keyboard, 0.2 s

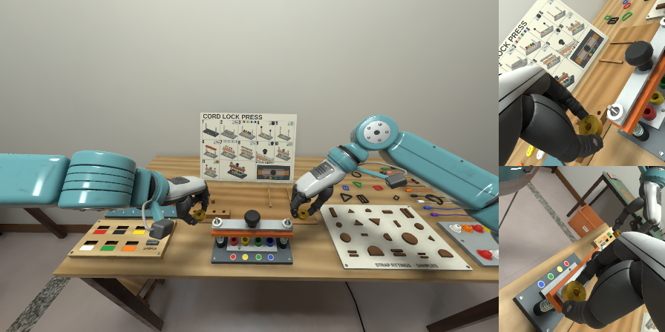R 132 328 264, -7 100 -1, -97 -7 -24, 12, tips 15 28 124, 15 66 125, 6 45 63. L -123 329 262, 4 100 6, -44 8 -90, 13, tips 16 -27 124, 16 -64 125, 7 -45 63. Base. Head 0 35. Camera 497, 0 58 81, 100 0 0

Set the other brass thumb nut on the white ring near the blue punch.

R> a20 f6 w2 q6 l2 x12 L> d22 f5 w4 k2 q6 j1 x13
